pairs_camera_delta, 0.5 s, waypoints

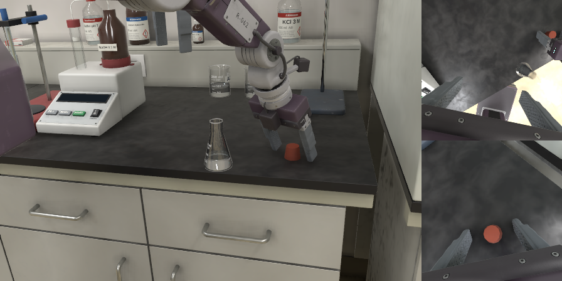R 179 18 872, 36 69 63, 71 24 -67, 80. L -81 -209 860, 5 92 39, 50 31 -81, 110. Camera 384, -5 -92 -39

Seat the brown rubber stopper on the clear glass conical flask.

R: position x=+1 y=+0 z=+0 grip=-38 | L: position x=+0 y=+0 z=+0
